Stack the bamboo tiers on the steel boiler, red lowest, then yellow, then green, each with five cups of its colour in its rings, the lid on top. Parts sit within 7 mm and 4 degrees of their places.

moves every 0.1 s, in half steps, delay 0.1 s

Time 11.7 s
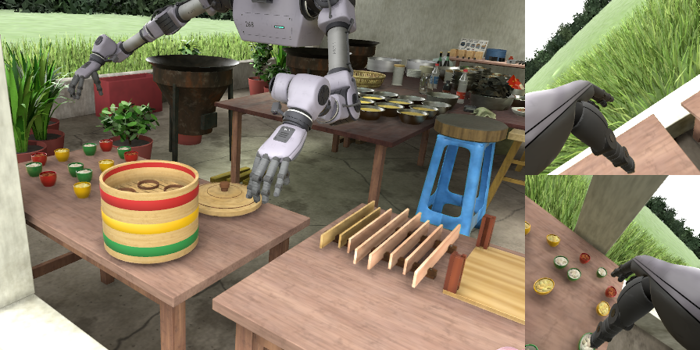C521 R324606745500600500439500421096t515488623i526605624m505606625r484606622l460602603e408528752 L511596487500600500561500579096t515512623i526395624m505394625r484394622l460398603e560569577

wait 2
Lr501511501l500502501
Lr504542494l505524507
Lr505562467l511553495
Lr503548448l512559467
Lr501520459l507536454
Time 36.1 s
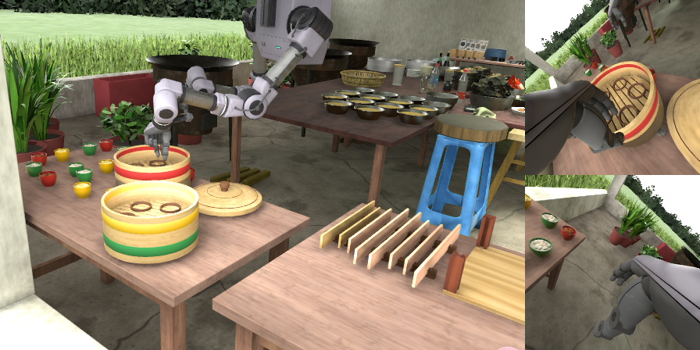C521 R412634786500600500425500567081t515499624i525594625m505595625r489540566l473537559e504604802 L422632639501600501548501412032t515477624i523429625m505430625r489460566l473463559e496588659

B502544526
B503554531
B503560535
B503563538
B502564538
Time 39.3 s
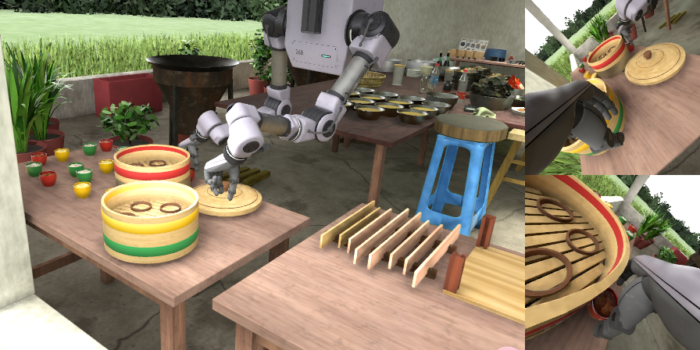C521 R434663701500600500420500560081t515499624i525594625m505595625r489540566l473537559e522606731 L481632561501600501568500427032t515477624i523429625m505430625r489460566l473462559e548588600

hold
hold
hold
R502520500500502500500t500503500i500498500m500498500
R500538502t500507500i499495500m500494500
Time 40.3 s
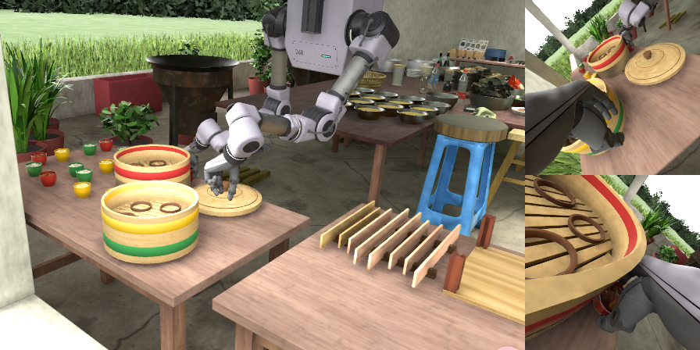C521 R434671701500600500421500561055t515512624i524582625m505581625r489540566l473537559e521606730 L481632561501600501568500427032t515477624i523429625m505430625r489460566l473462559e548588600

Rt501508500i500499500m500500499r500500498l500500499
R500494500t501516499i500496500m500497499r500500497l500500497
R500484500t501516498i500493499m500494499r500500497
R498460500t501517498i499489499m500490499r500500497l500500498
R498438500i499488499r500500497l500500498
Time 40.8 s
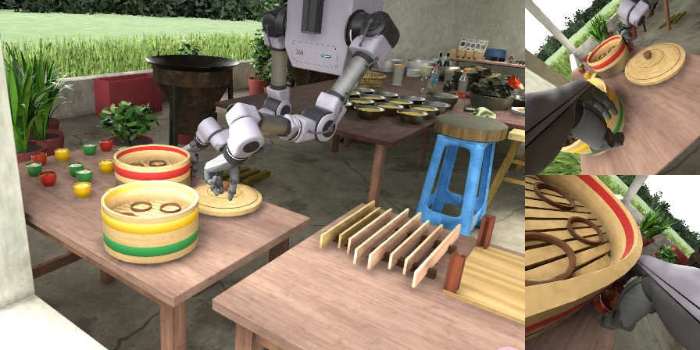C521 R434667701500600500421500561052t515515624i524582625m505582625r489540562l473537556e522606731 L481632561501600501568500427032t515477624i523429625m505430625r489460566l473462559e548588600

R498416500r500500497l500500498
R500402500t502517497r500500497l500500498
R500394500
R500394496i499490499r500501497l500501498
R495402484
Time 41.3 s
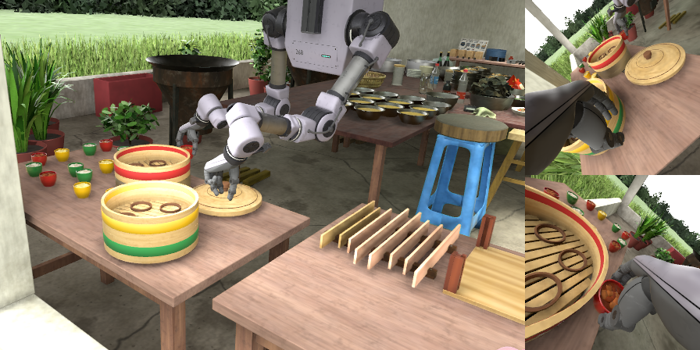C521 R434641701500600500421500561052t515514624i524581625m505580625r488541558l473538553e520605734 L481632561501600502568500427032t515477624i523429625m505430625r489460566l473462559e548588600

R487414467
R476444436r500501499l500501499
R470482412
R469512400
R472532412r500501500l500501499
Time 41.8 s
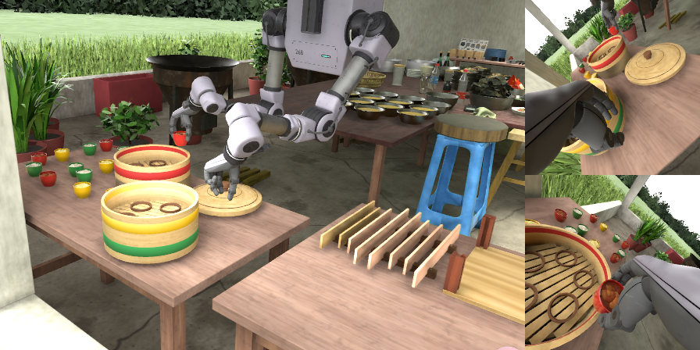C521 R429630686500600500421500561052t515514624i524581625m505580625r488542556l472539552e513608717 L481632561501600501568500427032t515477624i523429625m505430625r489460566l473462559e548588600

R478558440
R487578467500500502500
R497574488
R500560498
R500534500
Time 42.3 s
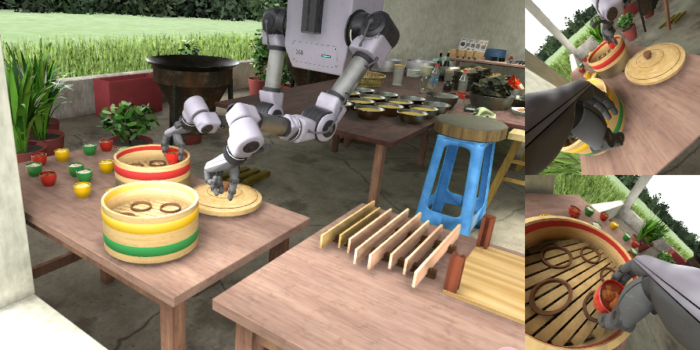C521 R425646675500600501421500561052t515514624i524581625m505580625r488543556l472540551e512607704 L481632561501600501568500427032t515477624i523429625m505430625r489460566l473462559e548588600

hold
hold
R500500502
hold
hold
R498508500t501509499i500495499m500496499
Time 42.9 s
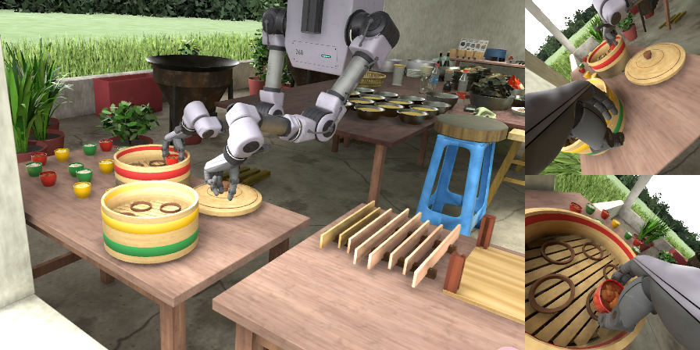C521 R425649675500600500421500561052t515514624i524581625m505580625r488543556l472540551e513607705 L481632561501600501568500427032t515477624i523429625m505430625r489460566l473462559e548588600

R496514502t501500500i500499500m500499500
R496512502t500499500i500501500m500501500
hold
Ri500501500m500501500
R502498500t500499500i500501500m500501500
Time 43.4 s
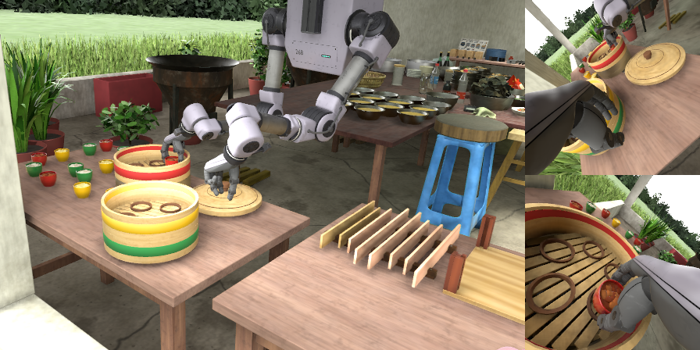C521 R424651675500600500421500561056t515511624i524583625m505582625r488543556l472540551e512607705 L481632561501600501568500427032t515477624i523429625m505430625r489460566l473462559e548588600

R502492500t500495500i500505500m500505500
R500482500t500491500i501508500m500509500r500498504l500499504
R498458500t500490500i501510500m500510500r500497506
R498440504t500492500m500508500r500497507l500499505
R494432527r500499506l500499504
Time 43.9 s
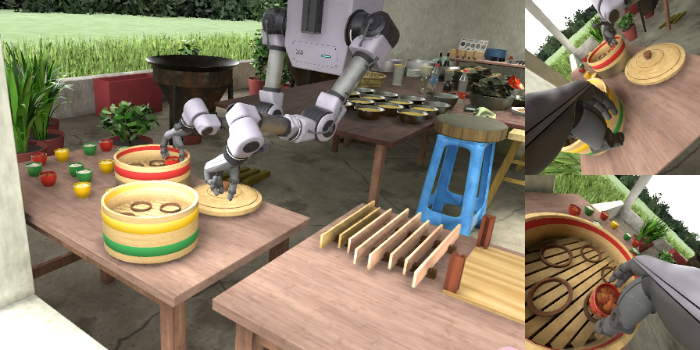C521 R424643676500600500421500561078t515501624i525594626m505593625r489540562l473539555e512607705 L481632561501600501568500427032t515477624i523429625m505430625r489460566l473462559e548588600

R491436553l500499504
R486462584
R481486600
R482498608
R482500608
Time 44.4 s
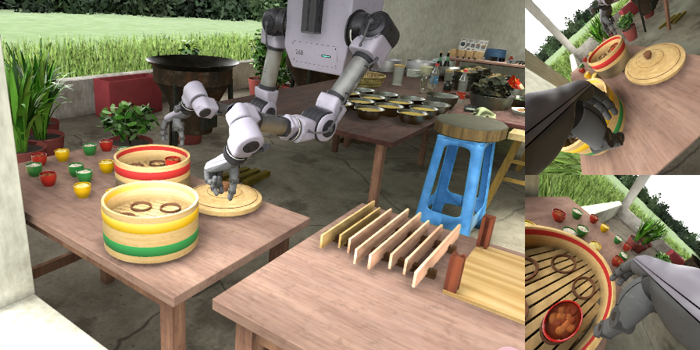C521 R421634697500600500421500561081t515499624i525594625m505595625r489540566l473538559e505606729 L481632561501600502568500427032t515477624i523429625m505430625r489460566l473462559e548588600

R480508606
R480514606
R481520604
R481526604
R481528604
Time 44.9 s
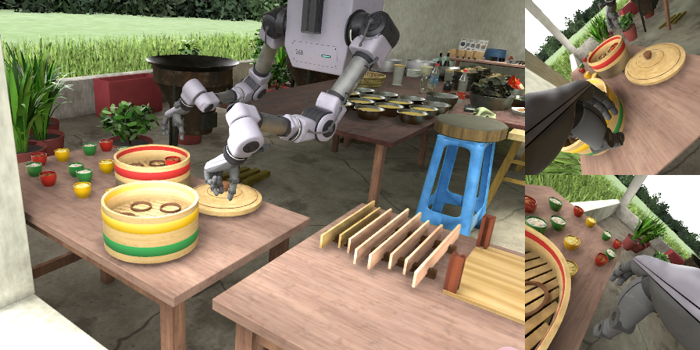C521 R416638725500600500421500561081t515499624i525594625m505595625r489540566l473538559e495585768 L481632561501600502568500427032t515477624i523429625m505430625r489460566l473462559e548588600

R481528604
R481528604
R481526602
R481526600
R479528604500498500500
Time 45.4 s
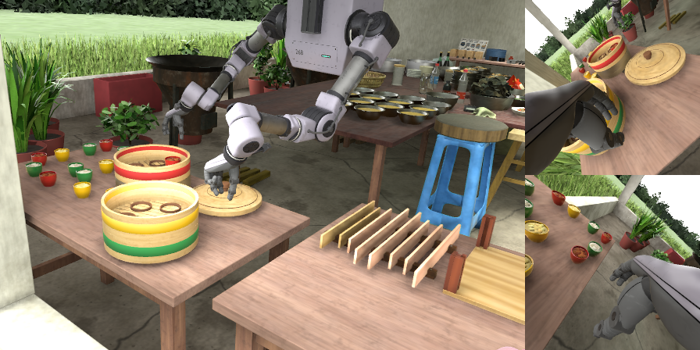C521 R411646752500600500421500561081t515499624i525594625m505595625r489540566l473538559e482554785 L481632561501600502568500427032t515477624i523429625m505430625r489460566l473462559e548588600

R482528606
R481528604
R481530602
R483530602
R485528598500500500500
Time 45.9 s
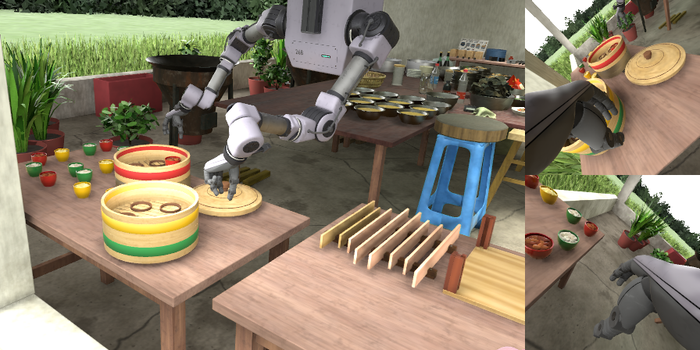C521 R406654780500600500420500560081t515499624i525594625m505595625r489540566l473538559e480548787 L481632561501600501568500427032t515477624i523429625m505430625r489460566l473462559e548588600

R484526594
R487520576
R489516557
R493510531
hold
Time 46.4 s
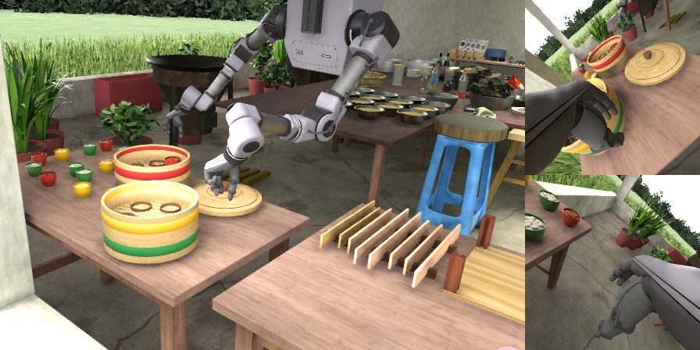C521 R403658798500600499420501560081t515499624i525594625m505595625r489540566l473538559e485556786 L481632561501600501568500427032t515477624i523429625m505430625r489460566l473462559e548588600

hold
hold
hold
B500499500
B497495504
B492487512
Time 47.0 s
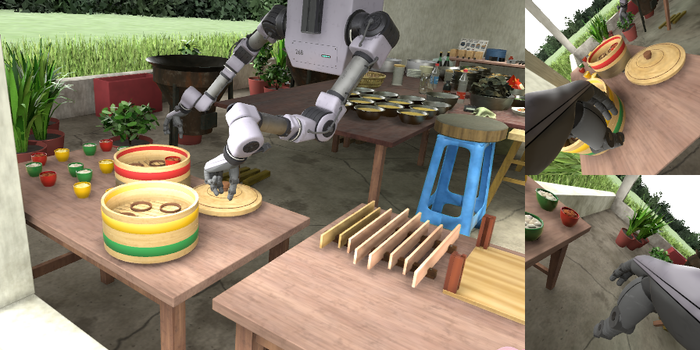C521 R402659798500600500420500560081t515499624i525594625m505595625r489540566l473538559e485557786 L482632561501600501569500427032t515477624i523429625m505430625r489460566l473462559e548588600

B487478522
B482468530
B477460537
B473454543
B470447549
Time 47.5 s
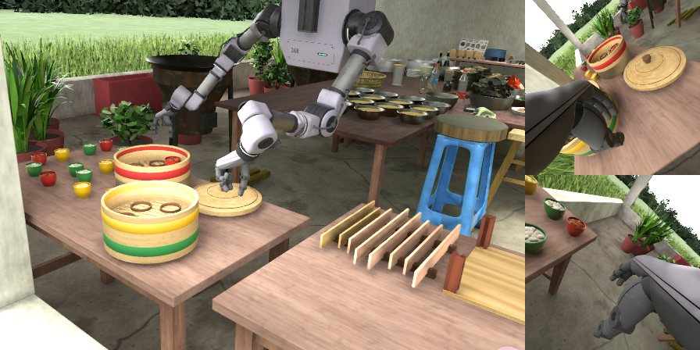C521 R385659798500600500414500551081t515499624i525594625m505595625r489540566l473538559e468557796 L491632572501600502577500436032t515477624i523429625m505430625r489460566l473462559e552588619

B468443553
B467440556
B467439557
B467440556
B468443553
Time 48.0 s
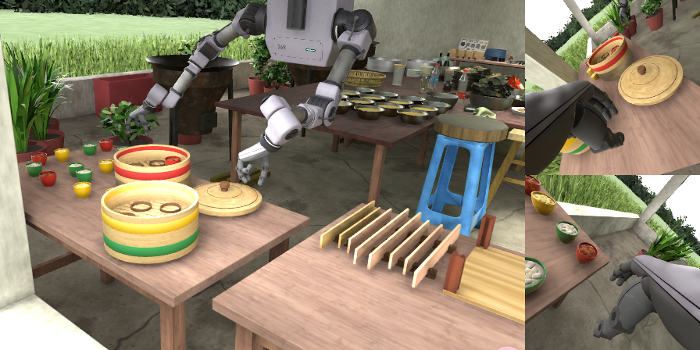C521 R354658795500600500405500532081t515499624i525594625m505595625r489540566l473538559e436557809 L503632595500600502588501453032t515477624i523429625m505430625r489460566l473462559e554588652

B470446550
B473452545
B476457541
B480466533
B485474525
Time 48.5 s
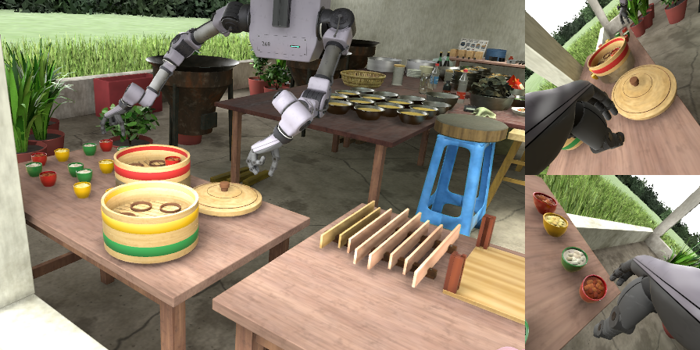C521 R330658787500600500401500517081t515499624i525594625m505595625r489540566l473538559e409557814 L510632614500600502595501467032t515477624i523429625m505430625r489460566l473462559e551588679

B490483516
B495492508
hold
hold
hold
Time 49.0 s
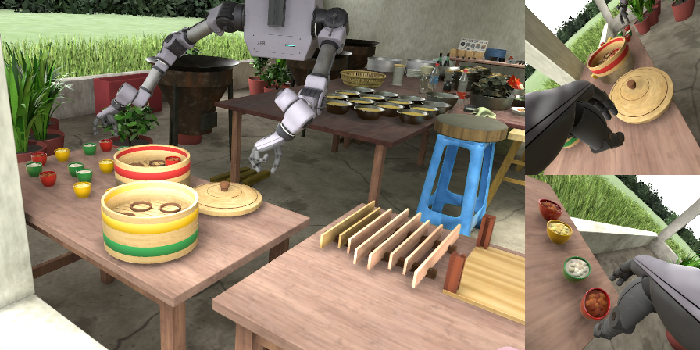C521 R326659785500600500401500514081t515499624i525594625m505595625r489540566l473538559e404557815 L511632618500600502595500470032t515477624i523429625m505430625r489460566l473462559e550588684

hold
hold
hold
R497514492
R495526486500498500500
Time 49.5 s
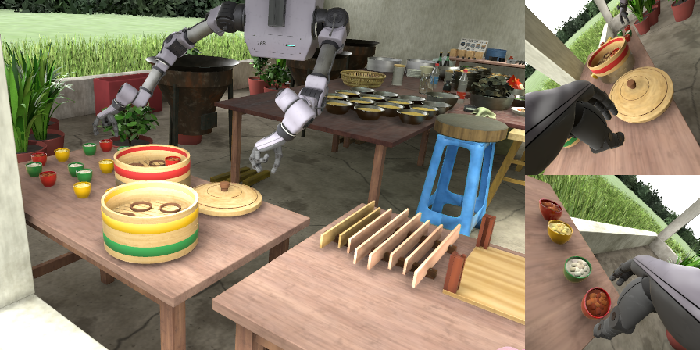C521 R326659785500600500401500513081t515499624i525594625m505595625r489540566l473538559e405559814 L511632618500600502595500470032t515477624i523429625m505430625r489460566l473462559e550588684

R499522488
hold
hold
hold
hold
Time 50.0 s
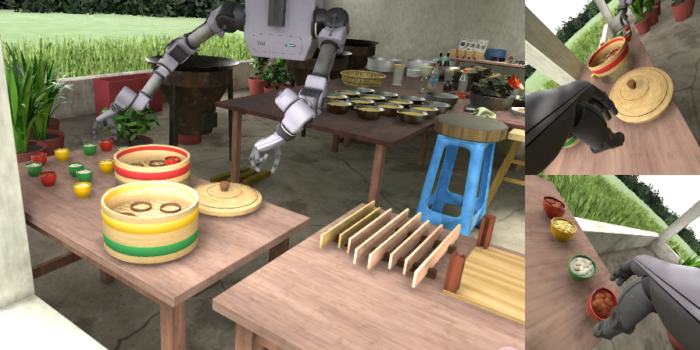C521 R326662783500600500401500513081t515499624i525594625m505595625r489540566l473538559e407564813 L511632618500600502595500470032t515477624i523429625m505430625r489460566l473462559e550588684

hold
R502500500
R502500498
hold
hold
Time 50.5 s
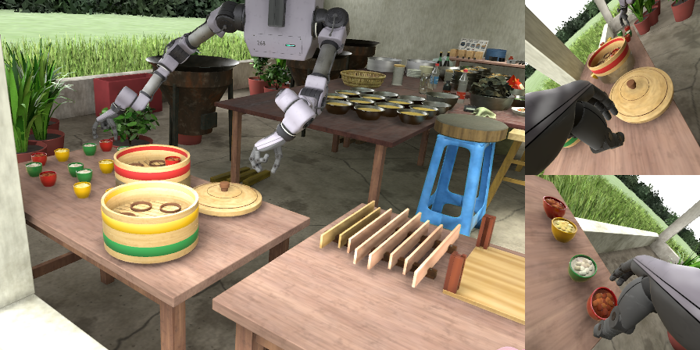C521 R326662783500600500401500513081t515499624i525594625m505595625r489540566l473538559e407564813 L511632617500600502595500470032t515477624i523429625m505430625r489460566l473462559e550588684

hold
R500520502t500504500i500497500m500497500
R500540502t500507500i499493500m500493500
R502544500500502500500t500510500i499490500m500490500
R500530500t500511500i499490500m500489500
R498514500t500511500i499490500m500490500
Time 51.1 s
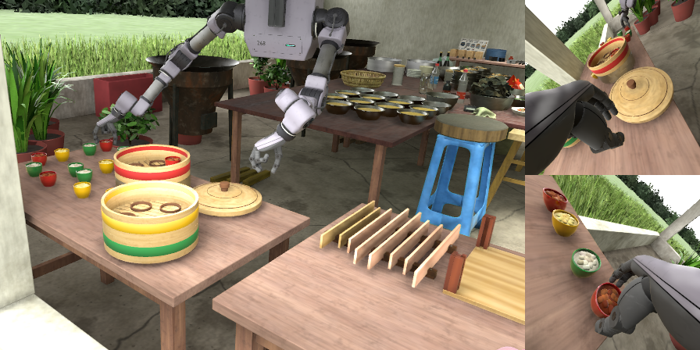C521 R326669783500600500401500514064t515507624i524586625m505586625r489540566l473538559e411573808 L512632617500600502595500470032t515477624i523429625m505430625r489460566l473462559e550588684

Rt500501500i500499500m500499500
Rt500504500i500499500m500499500
Rt501511499i500496500m500496499r500500497l500500497
R500492500t501516498i499492499m500492498
R502482498r500500497
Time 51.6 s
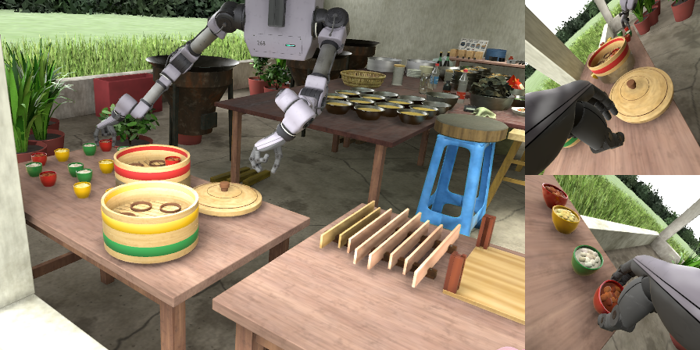C521 R326670783500600500401500514053t515513624i524582626m505582625r489540563l473538557e411574808 L511632617500600502595500470032t515477624i523429625m505430625r489460566l473462559e550588684

R509464487t501517498i499489499m500489498r500500497l500500498
R524446472l500500498
R542438450r500500497l500500498
R556440433m500491499r500501497l500501498
R567448424
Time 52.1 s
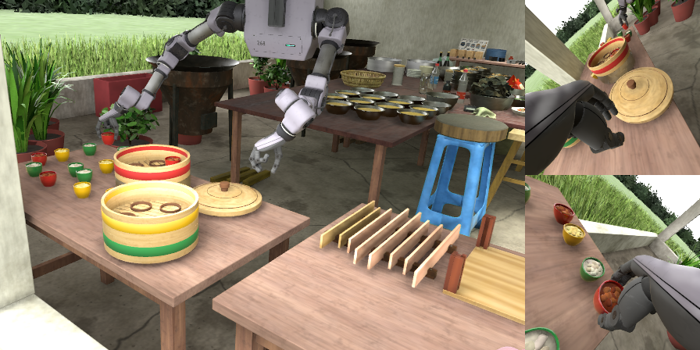C521 R334657773499600500401499514052t515513624i523580625m505580625r489540559l473538554e404556815 L511632618500600502595500470032t515477624i523429625m505430625r489460566l473462559e550588684

R571454419r500501498l500501498
R573460415
R573464415
R574464413r500501499l500501499
R571466417
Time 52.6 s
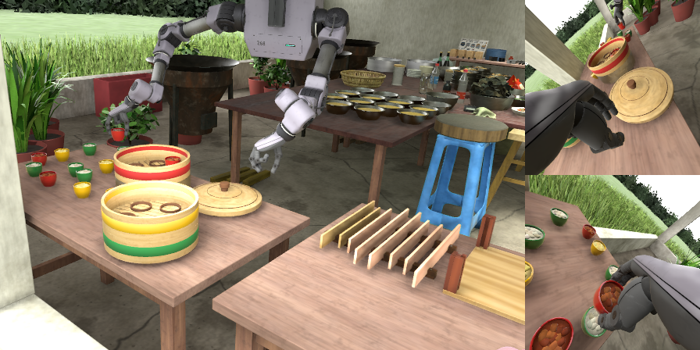C521 R353646752499600500401499514052t515513624i523580625m505580626r488542557l472539552e399549812 L511632617500600502595500470032t515477624i523429625m505430625r489460566l473462559e550588684

R573464415
R571466417
R571466415
R572466413
R573466415
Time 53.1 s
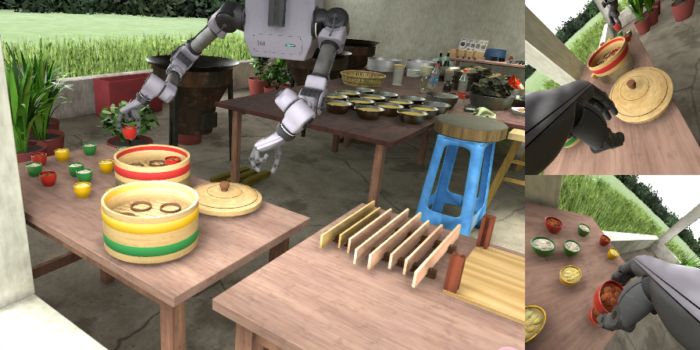C521 R372637729500600500401500514052t515513624i523580625m505580626r488542556l472540551e417580806 L511632618500600502595500470032t515477624i523429625m505430625r489460566l473462559e550588684

R571466417
R573468415
R573472415
R573482417
R575492415
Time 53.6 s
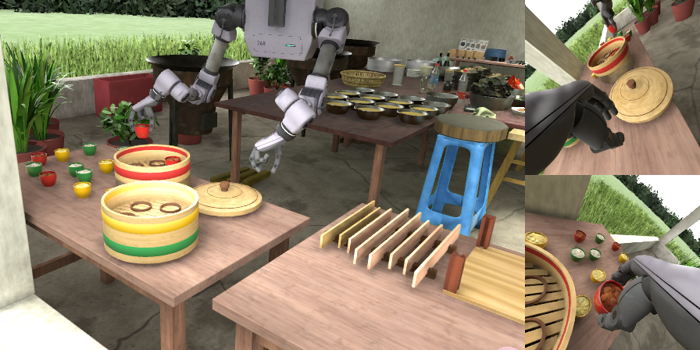C521 R391629707500600500401500514052t515513624i523580625m505580626r488542556l472540551e446605776 L511632617500600502595500470032t515477624i523429625m505430625r489460566l473462559e550588684

R575508415
R569522419
R549554441
R529582465
R511582489
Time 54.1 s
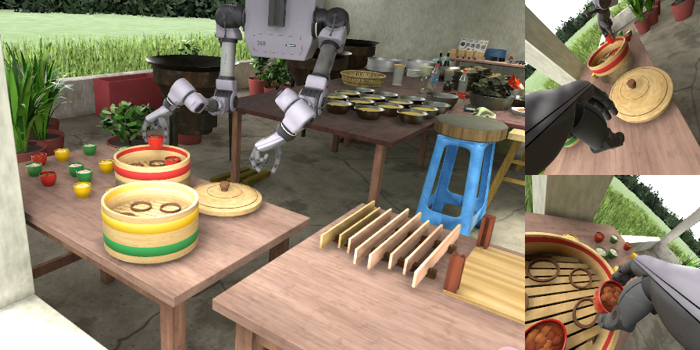C521 R406639689500600500401500513052t515513624i523580625m505580626r488542556l472540551e468607757 L512632617500600502595500470032t515477624i523429625m505430625r489460566l473462559e550588684

R504564498
R500536500
hold
hold
R498500502
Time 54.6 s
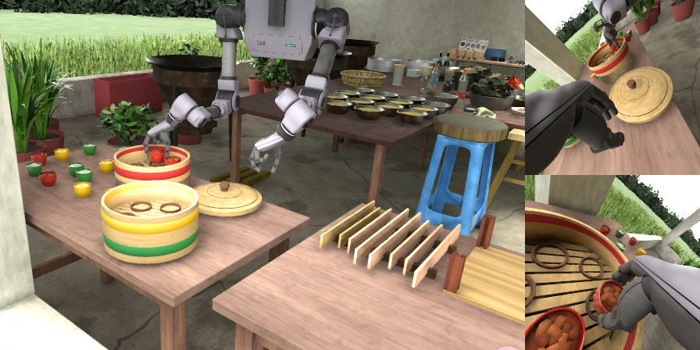C521 R407648689500600500401500513052t515513624i523580625m505580626r488542556l472540551e469607758 L511632617500600502595500470032t515477624i523429625m505430625r489460566l473462559e550588684

R498502502t502514498i500493499m500493498r500501500
R498508500t500505500i500498500m500498500r500501500
R498512500t500499500i500501500m500501500r500499500
R500510500r500499500
Ri500501500m500501500
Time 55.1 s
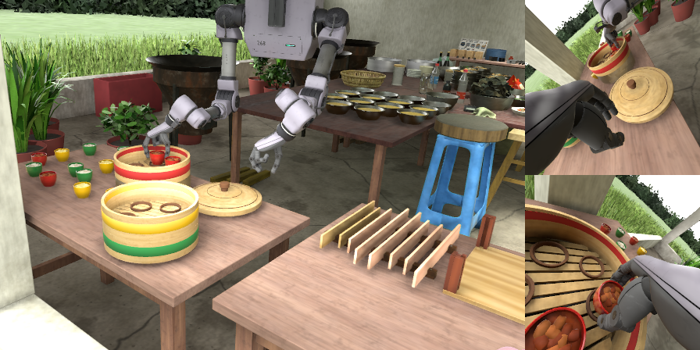C521 R406650689500600500401500513056t515511624i524582625m505582626r488542556l472540551e468607759 L511632617500600502595500470032t515477624i523429625m505430625r489460566l473462559e550588684

R500500500t500499500i500501500m500501500
R500498500t500497500i500503500m500503500
R500492500t500494500i501507500m500507500r500499503l500499502
R500482500t500492500i501509500m500509500r500499505l500498505
R500460502t500491500i501509500m500510500r500498506l501498506
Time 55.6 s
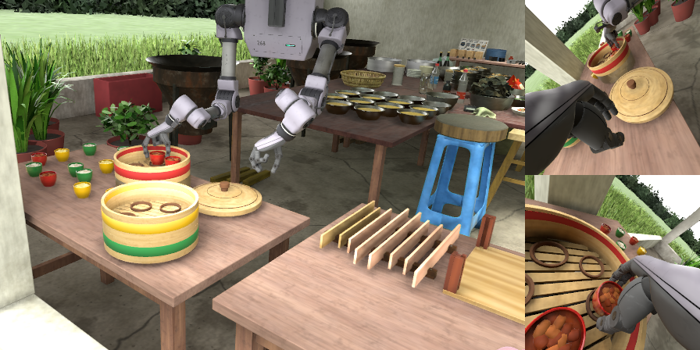C521 R406649689500600500401500513066t515506625i524587626m505587626r488541558l472539552e468607759 L511632617500600502595500470032t515477624i523429625m505430625r489460566l473462559e550588684

R499442508r500499506l500499505
R499434530
R499440556r500500503l500500502
R499466582
R499492597
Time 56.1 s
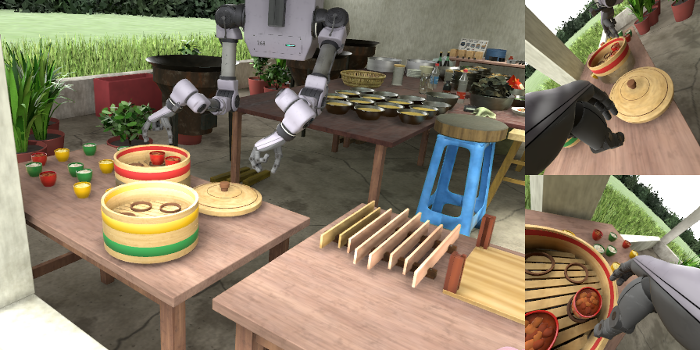C521 R406635697500600499401500513081t515499624i525594626m505595626r489540565l473538559e468608762 L511632617500600502595500470032t515477624i523429625m505430625r489460566l473462559e550588684

R499516602
R499530600
R499538597
R498540593
R498544593
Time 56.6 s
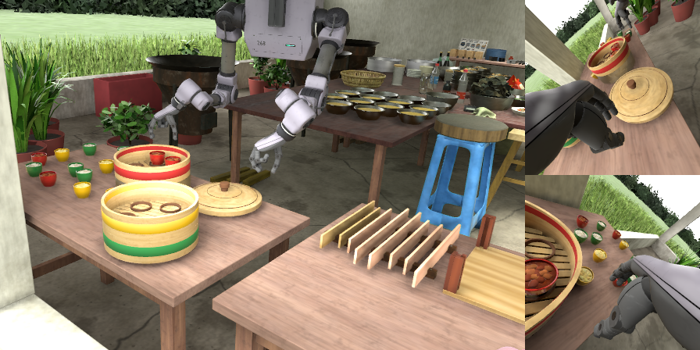C521 R406641724500600500401500513081t515499624i525594626m505595626r489540566l473538559e465605791 L511632617500600502595500470032t515477624i523429625m505430625r489460566l473462559e550588684

R498544593
R499544597
R499544595
R498542589
R499538582
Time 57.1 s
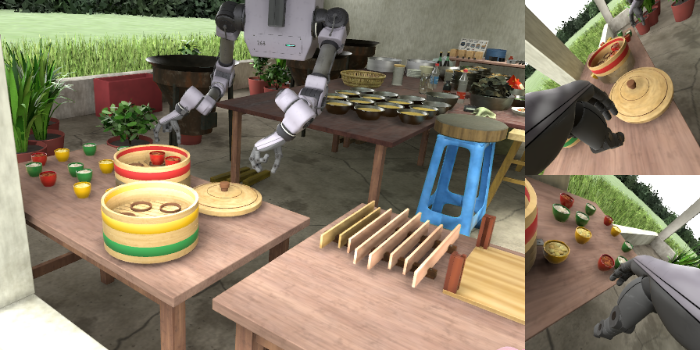C521 R406653750500600500401500513081t515499624i525594626m505595626r489540566l473538559e458588823 L511632618500600502595500470032t515477624i523429625m505430625r489460566l473462559e550588684

R500532568
R501524552
R500512526
hold
hold
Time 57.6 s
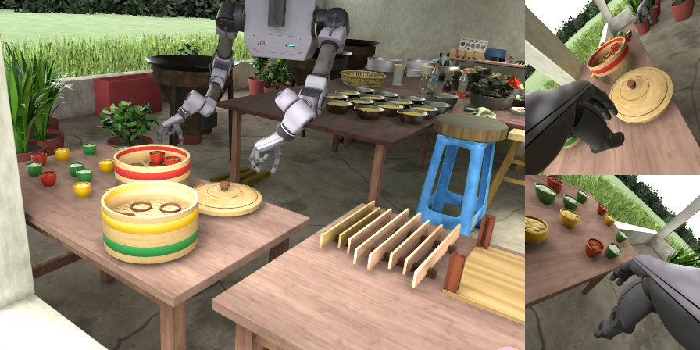C521 R406658762500600500401500513081t515499624i525594626m505595626r489540566l473538559e456580830 L511632618500600502595500470032t515477624i523429625m505430625r489460566l473462559e550588684

R500500500
hold
B499498503
B494491512
R498500500 B487481525
B480469538
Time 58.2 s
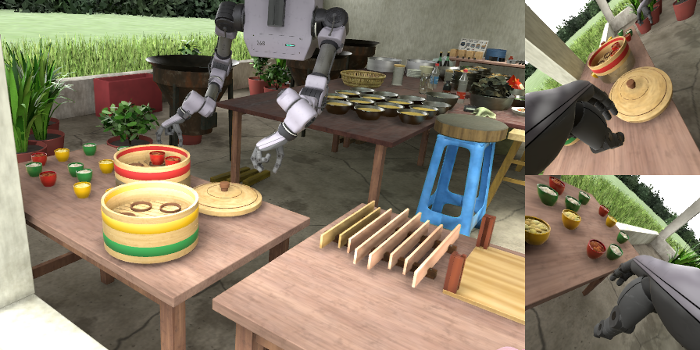C521 R404659760500600500401500510081t515499624i525594626m505595626r489540566l473538559e451580831 L514632620500600502596500474032t515477624i523429625m505430625r489460566l473462559e550588688

B475460549
B471453558
B468447566
B467445569
B466443571
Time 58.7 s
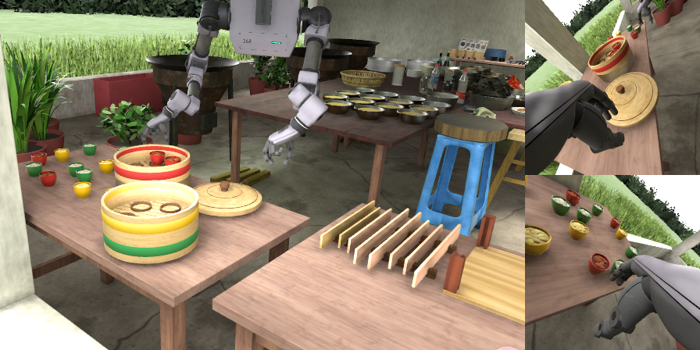C521 R386659756500600500401500488081t515499624i525594626m505595626r489540566l473538559e417580835 L524632643500600502600500495032t515477624i523429625m505430625r489460566l473462559e545588717

B467444569
B469448564
B472453558
B476461550
B481469540
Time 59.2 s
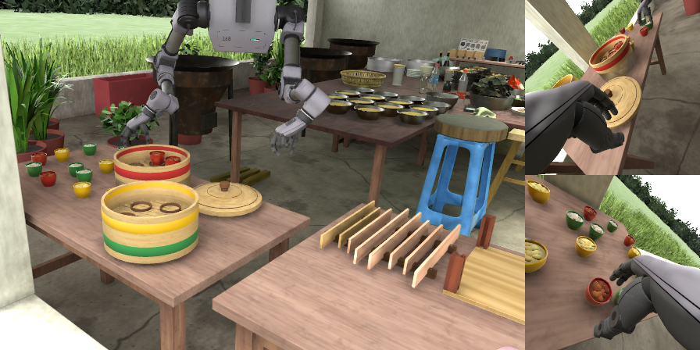C521 R369659748500600500405500468081t515499624i525594626m505595626r489540566l473538559e387580833 L528632666499600502599501516032t515477624i523429625m505430625r489460566l473462559e535588741

B487480526
B493490513
hold
hold
hold
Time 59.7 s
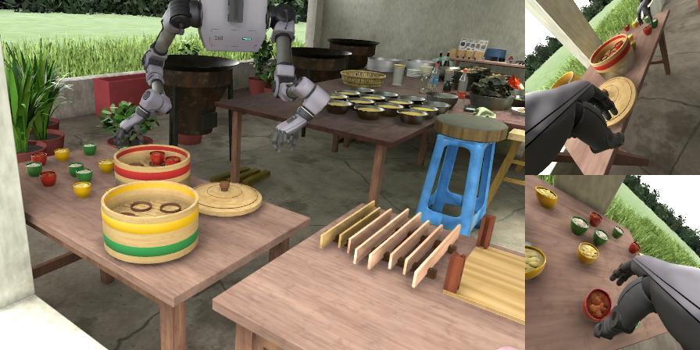C521 R365659744500600500408500461081t515499624i525594626m505595626r489540566l473538559e374580829 L529632673499600502597500523032t515477624i523429625m505430625r489460566l473462559e529588750

hold
hold
hold
R502514496
R501526494
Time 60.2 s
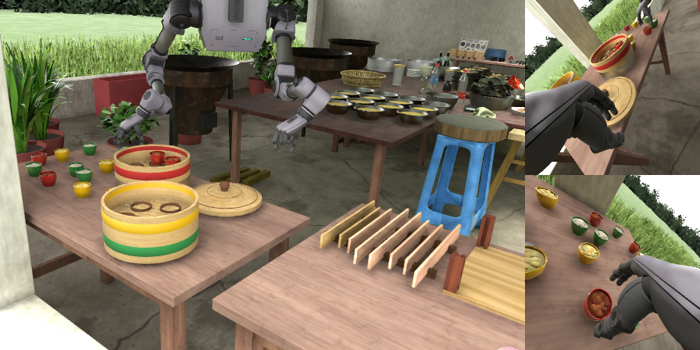C521 R365660744500600500408500462081t515499624i525594626m505595626r489540566l473538559e375581829 L529632673499600502597500522032t515477624i523429625m505430625r489460566l473462559e529588750

R502520496
hold
hold
R500500500
R502504500t500501500i500499500m500499500
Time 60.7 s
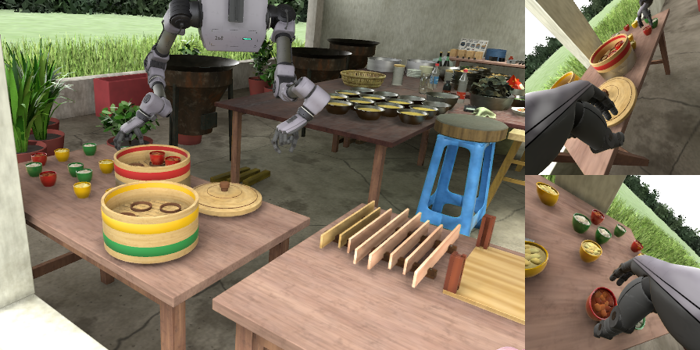C521 R365662744500600500408500462081t515499624i525594626m505595626r489540566l473538559e376582828 L529632673499600502597500523032t515477624i523429625m505430625r489460566l473462559e529588750

R500522500t500505500i500495500m500496500
R500538500t500508500i499492500m500492500
R502538500t500510500i499490500m500490500
R502528500t500511500i499490500m500489500
R500516500t500511500i499490500m500489500
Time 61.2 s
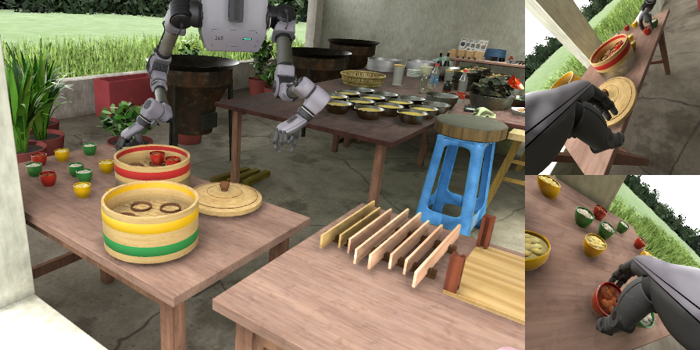C521 R366669744500600500408500462062t515508625i524584626m505586626r489540566l473538559e380585827 L529632673499600502597500523032t515477624i523429625m505430625r489460566l473462559e529588750

Rt500508500i500495500m500495500
Rt501501500i500499500m500499499
Rt501508499i500496499m500496498r500500499l500500499
R500496502t502515498i499492499m500492498r500500497l500500497
R500484500t501517498i499491499m500491498
